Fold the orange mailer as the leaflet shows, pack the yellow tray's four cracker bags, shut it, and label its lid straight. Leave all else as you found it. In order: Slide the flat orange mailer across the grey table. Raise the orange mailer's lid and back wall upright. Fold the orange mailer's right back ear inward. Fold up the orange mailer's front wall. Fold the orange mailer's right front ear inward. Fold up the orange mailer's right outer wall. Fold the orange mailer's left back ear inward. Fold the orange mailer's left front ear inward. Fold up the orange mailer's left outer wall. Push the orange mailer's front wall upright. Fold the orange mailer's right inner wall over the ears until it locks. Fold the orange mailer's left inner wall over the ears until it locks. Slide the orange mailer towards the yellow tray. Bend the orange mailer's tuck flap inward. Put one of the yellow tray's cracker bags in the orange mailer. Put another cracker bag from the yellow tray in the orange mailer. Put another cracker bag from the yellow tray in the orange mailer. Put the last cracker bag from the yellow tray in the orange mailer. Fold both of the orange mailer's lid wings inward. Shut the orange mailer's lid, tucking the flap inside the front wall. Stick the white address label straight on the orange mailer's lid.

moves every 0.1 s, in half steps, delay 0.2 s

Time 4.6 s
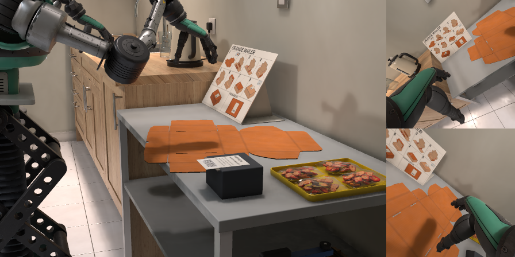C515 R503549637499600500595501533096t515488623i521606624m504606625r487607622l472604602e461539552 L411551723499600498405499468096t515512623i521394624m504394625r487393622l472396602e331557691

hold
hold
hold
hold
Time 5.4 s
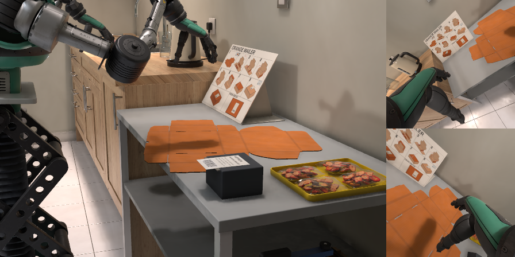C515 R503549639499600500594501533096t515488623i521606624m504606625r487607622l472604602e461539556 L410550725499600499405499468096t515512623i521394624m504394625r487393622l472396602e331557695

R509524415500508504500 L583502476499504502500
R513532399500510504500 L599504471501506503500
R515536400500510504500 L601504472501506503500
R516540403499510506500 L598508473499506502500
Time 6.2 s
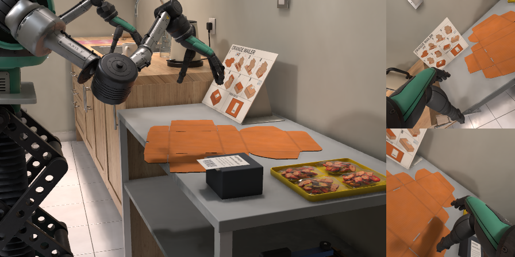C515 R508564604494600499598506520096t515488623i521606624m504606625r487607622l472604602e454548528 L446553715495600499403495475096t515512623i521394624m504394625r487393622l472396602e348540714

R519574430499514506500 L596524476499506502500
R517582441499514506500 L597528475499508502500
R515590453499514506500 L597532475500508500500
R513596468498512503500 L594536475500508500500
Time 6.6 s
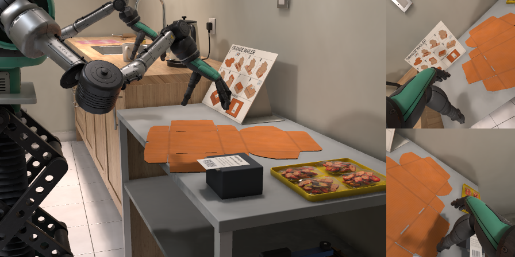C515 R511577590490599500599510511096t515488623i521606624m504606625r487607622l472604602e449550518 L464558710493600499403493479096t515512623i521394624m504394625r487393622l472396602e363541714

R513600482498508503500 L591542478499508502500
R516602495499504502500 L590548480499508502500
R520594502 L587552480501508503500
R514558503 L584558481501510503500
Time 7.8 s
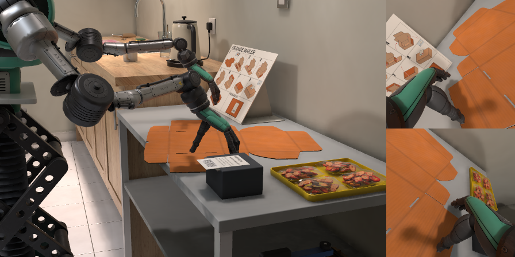C515 R517609584486599500599514503096t515488623i521606624m504606625r487607622l472604602e442557519 L511599700485599499401485497096t515512623i521394624m504394625r487393622l472396602e411543689

hold
hold
hold
R498502499 L500502500
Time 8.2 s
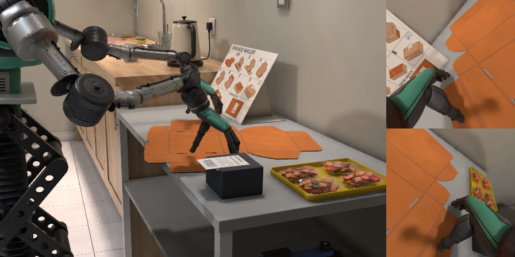C515 R517609584486599500599514503096t515488623i521606624m504606625r487607622l472604602e442557519 L513609700486599499401486497096t515512623i521394624m504394625r487393622l472396602e416541682

R499510497 L499512497
R499520497 L500520496
R498524496 L500524496
R498524496 L500522496
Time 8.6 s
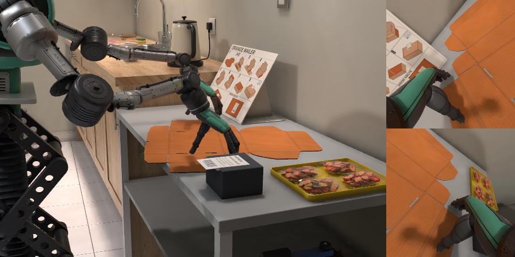C515 R517610584486599500599514503096t515488623i521606624m504606625r487607622l472604602e442557518 L513611700486599499401486497096t515512623i521394624m504394625r487393622l472396602e417541682

R499516497 L499514497
R500508500 L498508499
L499506502
R498506499 L500506500
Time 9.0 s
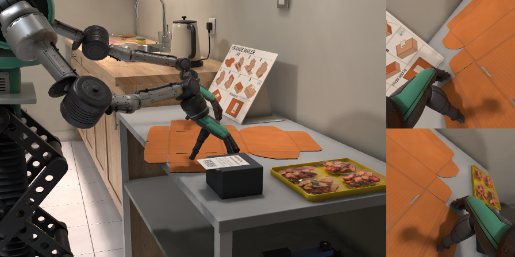C515 R516614583487599500599513503096t515488623i521606624m504606625r487607622l472604602e441558519 L513615699486599499401486497096t515512623i521394624m504394625r487393622l472396602e418540679

L500506500502500501500
R497508498 L496506500
R479506493 L478506494
R460506486m500501501 L461506487m500499500
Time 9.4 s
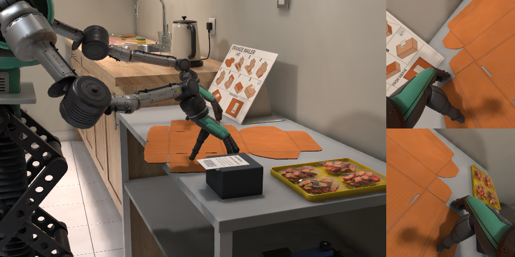C515 R516614583487599500599513503096t515488623i521606624m504606625r487607622l472604602e441558519 L513615699487599500401487497096t515512623i521394624m504395625r487393622l472396602e419540679

R450504483 L450504483
R451502481m500496501 L446504481
R451502481m500495501 L448502482m500503501
R451502481m500495501 L451502481
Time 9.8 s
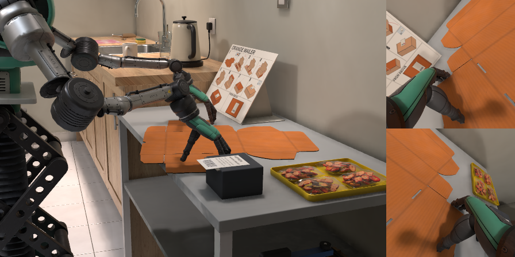C515 R509614581488599500599512503096t515488623i521606624m504610625r487607622l472604602e437559513 L506615697487599500401487497096t515512623i521394624m504392625r487393622l472396602e407550686

R452502484 L451502481m500503501
R455502486m499496501 L449502485
R477500492501494503500m499496501 L449502492499494502500i500501500
R502502501501488503500 L448502498499488502500m501503501
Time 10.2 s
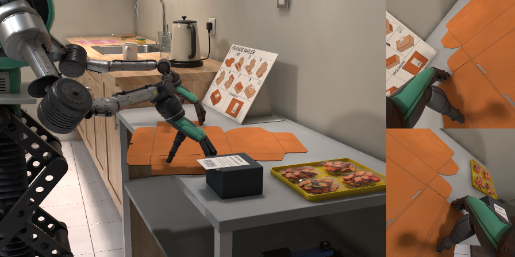C515 R499614577488599500599512503096t515488623i521606624m504608625r487607622l472604602e432558506 L495615693487599500401487497096t515512623i521394624m504393625r487393622l472396602e395557691

R515504506499484502500 L449502501498484503500
R516506509499482502500 L450502499498484503500
R515506511501484503500m501502500 L450502499501484503500
R514506512501484503500 L450502499501484503500
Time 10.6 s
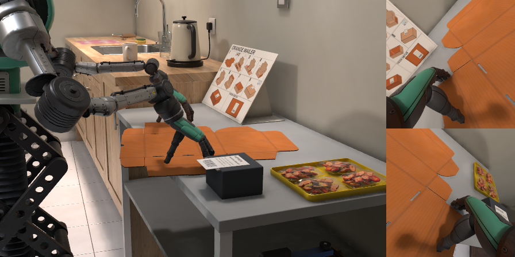C515 R499614577488599498598512512096t515488623i521606624m503602626r487607622l472604602e432557504 L484615693487599498402487488096t515512623i521395624m505394626r487393622l472396602e384560694

R514508512499482502500m502505499 L451502497499484502500m499501500
R514508512499482502500 L452502496499484502500
R513508514500484504500m502506499 L452502496499484502500
R513506514500484504500m501506500 L455502495499484502500
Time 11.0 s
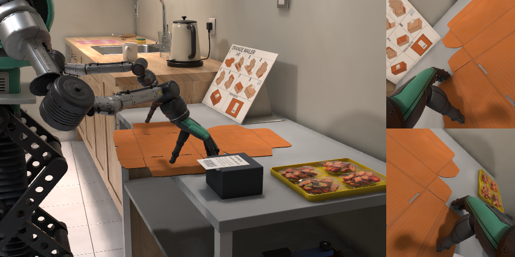C515 R502614580488599497596512524096t515488623i521606624m503602625r487607622l472604602e434556506 L474615692487599497404487476096t515512623i521395624m505394626r487393622l472396602e373562697

R507506508m501506500 L472502496
R501506503501496503500 L491502500501496503500
R499508502m501505500 Lm499501500
hold
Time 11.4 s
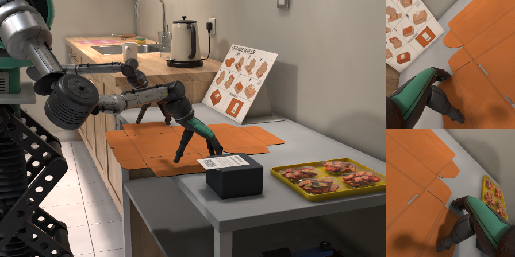C515 R505614582488599496594513532096t515488623i521606624m504605625r487607622l472604602e436556508 L466615691488599496406487467096t515512623i521395624m504394625r487393622l472396602e365563697

R500502500t500503501i500497501m500498501r500497500l500498501 L500496500
R503472490t500508501i500492501m500491500r500492500l500494503 L500468500500504500500
R506440481501498503500t500511501i500489501m500487500r500488500l500492504 L501440494498510499500
R506430481505492498500t500512500i500487500m500488500r500488500 L498450476498520496500m501499500
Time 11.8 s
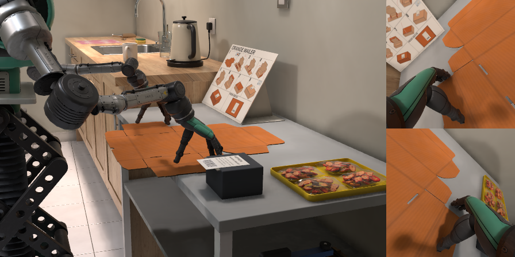C515 R504614581488599496594513533096t515489623i521604625m504606625r488605622l472603603e436556507 L466614691487599496407486467096t515512623i521395624m503394625r487393622l472396602e365563697

R501444489513486498500t500512500i500489500m500488500r500488500l500495502 L493480455497528494500
R501460494519480495500t500503500i500499500m500498500r500494500l501494503 L491496431497532494500
R502470497522476494500t500514500i500493500m500495500r500494500l501491503 L491498414497532494500
R504474498525474493500t500505500i500496500m500496500r500497500 L489498402497532494500
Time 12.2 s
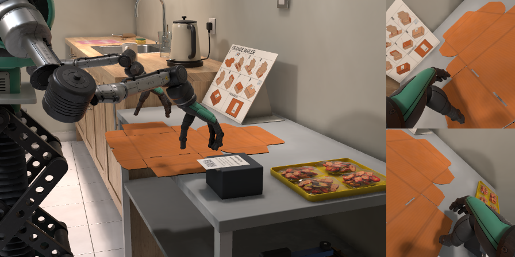C515 R506601578489599502591509540070t515504624i521589625m504590625r488589622l472595607e436550501 L465606684490599496402489483096t515512623i521395624m504394625r487393622l472396602e363560700

R505474498525474493500r500497500l500496501 L488498399497532494500
R505476498525476493500t500505500i500497500 L488498399497532494500
R505478498525476493500t500499500i500499500m500498500 L490498405497532494500
R507478499525476493500 L490500421497532494500
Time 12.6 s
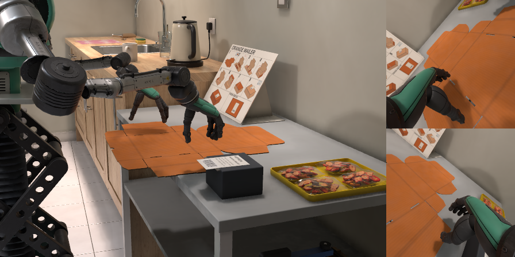C515 R507595579493598517582495558060t515510624i521585625m504586625r488585622l473587609e433545494 L463605663494600496400494508096t515512623i521395624m504394625r487393622l472396602e362562698

R509478500525476493500i500501500 L492504440497532494500
R511478501525474493500t500498500 L495528465496524495500
R511480504525474493500 L498552487498514496500
R513482505525474493500 L499552497498508499500
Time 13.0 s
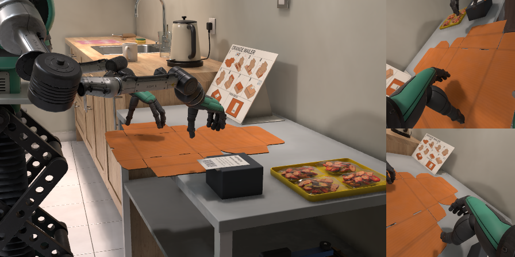C515 R509590579494594534569480569059t515510624i521584626m504584625r488585622l473587609e432542491 L461606648498600496405500531096t515512623i521395624m504394625r487393622l472396602e363564695

R511482504525476493500 L500538500
R514482503526476491500 L499530502
R516484504524474491500 L499528502
R517486507523474492500
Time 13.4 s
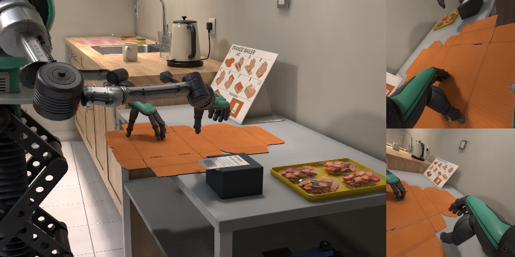C515 R511586580491587549554463575060t515510624i521584626m504584625r488585622l473587609e432548496 L461616647499600494407501536096t515512623i521395624m504394625r487393622l472396602e363565694

R518488508523474492500 L496522502502498504500
R522490510525474493500 L495524502506498494500m499498501
R522490510525476493500 L493524501508500482500
R521490512523476492500 L490524501510500474500t501498501
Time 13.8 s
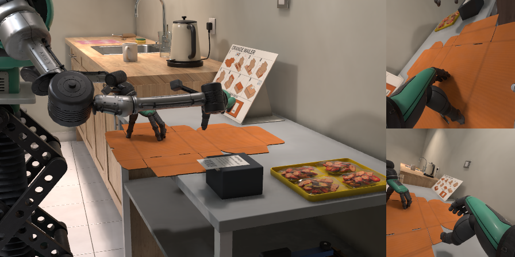C515 R514582582486577562536445576060t515510624i521584626m504584625r488585622l473587609e436554506 L461616646503600495407504535096t515514623i521395624m505395625r487393622l472396602e362566694

R521492512523476492500 L490526501511500472500t501497501m499496501
R523496513522476494500 L492528502511500472500t501496501
R524498514519476495500 L495528504511500472500m500496500
R515498511514484496500 L496528502511500472500m500495500
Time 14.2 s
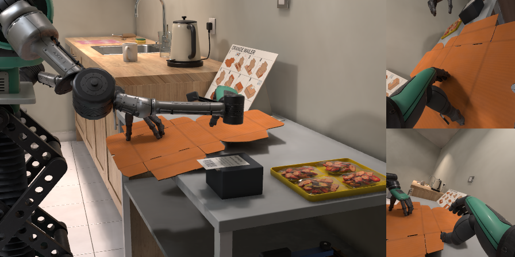C515 R518579584478566572518430569060t515510624i521584626m504584625r488585622l473587609e446554519 L461617646524597503409521537096t514514622i521395624m504395625r487393622l472396602e353567692

L498528503511500472500t502496502
L498528503511500472500
R505504498 L500530504512500470500m500495500
L504530505511500469500m501496500
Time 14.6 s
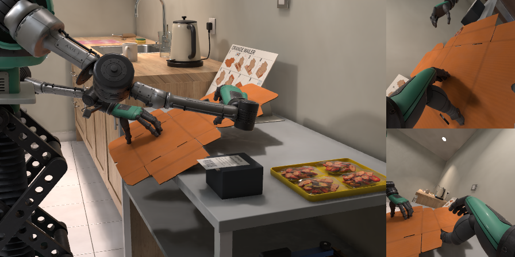C515 R520578586473560575510424564060t515510624i521584626m504584625r488585622l473587609e456547531 L460617646545589510416538539096t514514622i521395624m503394625r487393622l472396602e343569684

L506530506510500471500t503495501
L508528507511500472500
L509528508511500472500t504494502
L511528509512500470500t505494502m502498501
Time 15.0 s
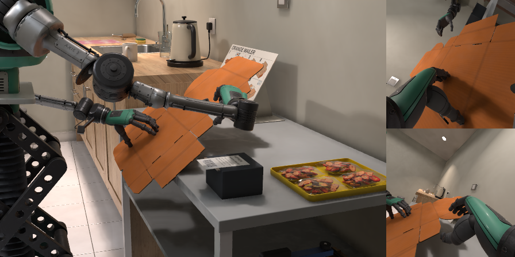C515 R520578586473560575510424564060t515510624i521584626m504584625r488585622l473587609e456547531 L459618646565574517427554542096t513514622i521395624m503393625r487393622l472396602e333573668

L514528508512500470500
L516528509510500471500
L516526509509500473500t505495502m503500501
L518522508507500483500t506495502
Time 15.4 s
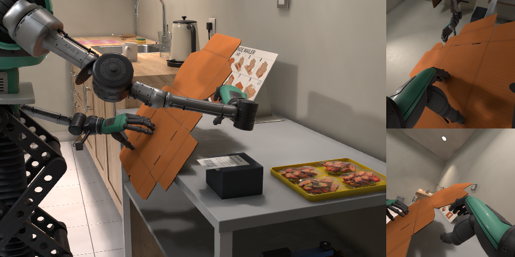C515 R520578586473560575510424564060t515510624i521584625m504584625r488585622l473587609e456547531 L458619646580555523442566548096t514512623i521395624m503391625r487393622l472396602e330574649

Lm503502501
Lt507497501m503503502
Lm504504502
Lt508498501m504505502
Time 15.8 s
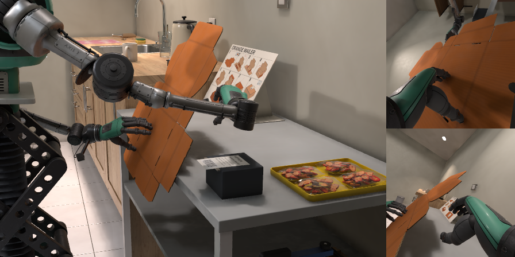C515 R520578586473560575510424564060t515510624i521584625m504584625r488585622l473587609e456547531 L458620646586544526450570550096t513511623i521395624m503390624r487393622l472396602e332575641

Lm504505502
Lm504506502
Lt508497501
R506504506 Lm504506502
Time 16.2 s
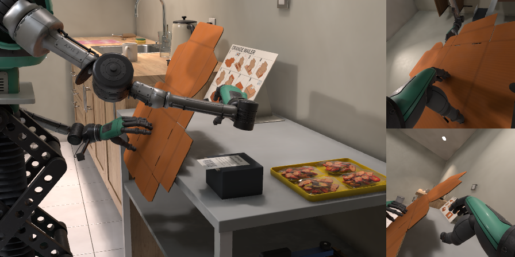C515 R520578586473560575510424564060t515510624i521584625m504584625r488585622l473587609e456547531 L458619646586544526450570550096t514512623i521395624m503391625r487393622l472396602e332575641

R497504530 Lt508497501m504507502
R486502566 L518516508t509497501
R478502584 L517516507m504507502
R478502587e477528503 Lm504508502
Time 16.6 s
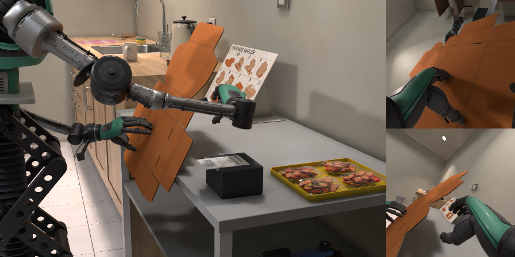C515 R518578590473560575510424565060t515510624i521584625m504584625r488585622l473587609e455548531 L458619646586544526450570550096t514513623i521395624m503391625r487393622l472396602e332575641

R477500586 Lt509495501
R478500584 L515516506m503508503
R478502584 Lt509494502m503509503
R478500584 L517514507498502503500m502509503
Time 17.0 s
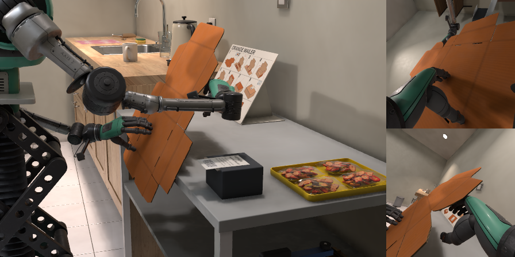C515 R512577609472560575510424565060t515510624i521584625m504584625r488585622l473587609e450555532 L458619646586544526449570550096t515513622i521395624m505392625r487393622l472396602e332575641

R477492553502498497500 L518512508495502513500t508493502m501509502
R478482515505494491500 L518510508490500526500m501509502
R487486495504492489500 L520508509487500534500
R498498496504494489500 L520508509486500536500t507494501m500510502
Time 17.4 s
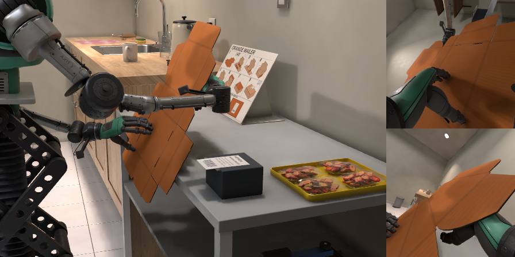C515 R506575622473560575508424564060t515510624i521584625m504584625r488585622l473587609e447559537 L458619646584549524446568550096t516513623i521395624m505392625r487393622l472396602e331575643

R503504499503496486500 L520510509486498536500t506495501
R500504500501496487500 L518512508488498537500
R496508500499496486500 L517512510487498539500
R493512501499496486500 L517514510487496539500
